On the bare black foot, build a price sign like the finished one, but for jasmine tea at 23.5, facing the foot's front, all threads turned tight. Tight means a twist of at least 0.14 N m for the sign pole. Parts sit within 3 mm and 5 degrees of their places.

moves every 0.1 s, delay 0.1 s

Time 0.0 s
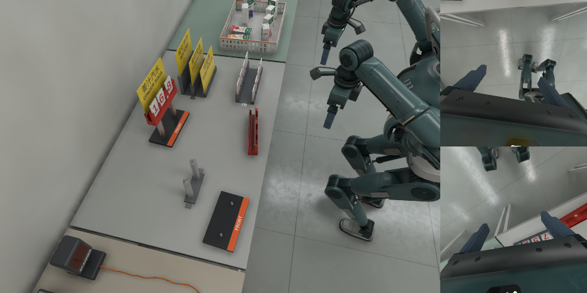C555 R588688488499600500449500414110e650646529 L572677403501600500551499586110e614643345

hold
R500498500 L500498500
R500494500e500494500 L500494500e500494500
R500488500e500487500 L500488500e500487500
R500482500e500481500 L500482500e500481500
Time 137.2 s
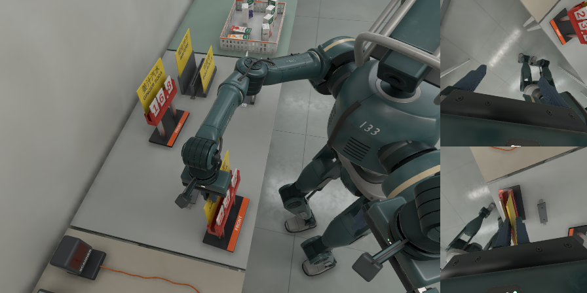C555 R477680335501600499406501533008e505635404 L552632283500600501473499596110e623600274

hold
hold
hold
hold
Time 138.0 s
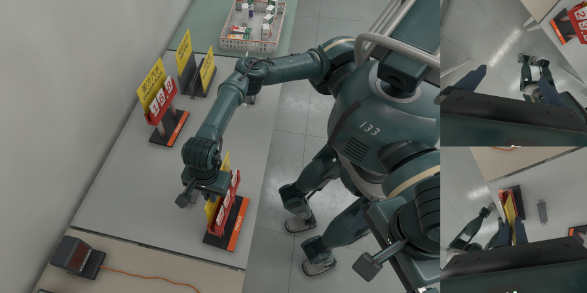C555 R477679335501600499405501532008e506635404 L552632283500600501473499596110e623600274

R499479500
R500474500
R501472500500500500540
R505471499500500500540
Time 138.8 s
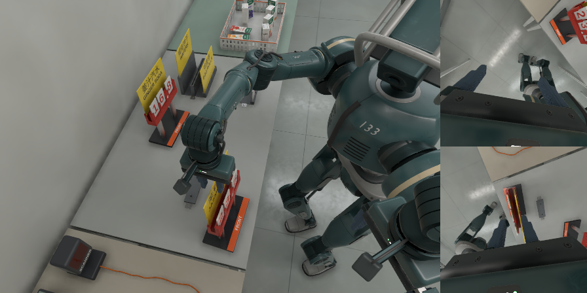C555 R484661333501600499405501532041e511626401 L552632283500600501473499596110e623600274

R543499483500500500540
R537499485500500500540
R527500489500500500540
R515500495500500499537
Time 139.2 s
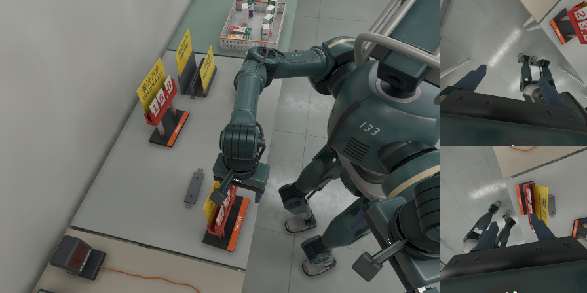C555 R501660327500600499405500533077e513624399 L552632283500600501473499596110e623600274

hold
R500500500
hold
hold
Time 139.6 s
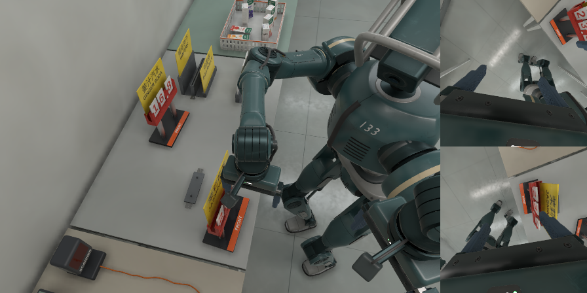C555 R503660326501600499405501532110e513624399 L552632283500600501473499596110e623600274

hold
hold
hold
hold
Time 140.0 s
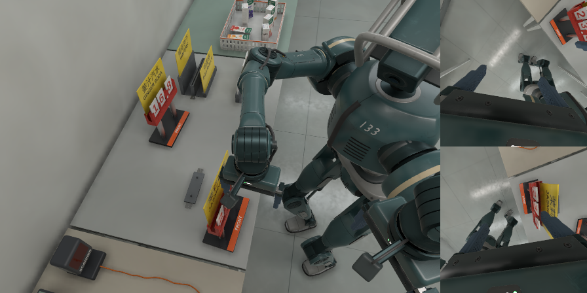C555 R503660326501600499405501532110e513624399 L552632283500600501473499596110e623600274

hold
hold
hold
hold
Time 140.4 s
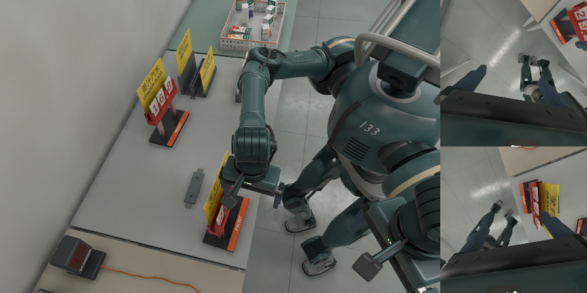C555 R503660326501600499405501532110e513624399 L552632283500600501473499596110e623600274

done
